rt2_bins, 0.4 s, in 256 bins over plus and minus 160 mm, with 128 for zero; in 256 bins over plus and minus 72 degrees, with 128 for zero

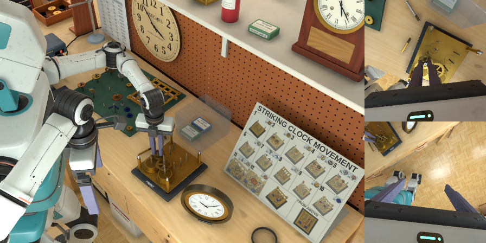R 301 -265 412, 0 0 -100, 0 -100 0, 128. L 455 116 85, 0 0 -100, 96 -29 0, 15. Base. Camera 465 -866 1199, 6 71 -70, 100 -10 -1

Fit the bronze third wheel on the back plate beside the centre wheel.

0 128 128 128 128 128 128 0 128 128 137 128 128 128 225 128 128 128
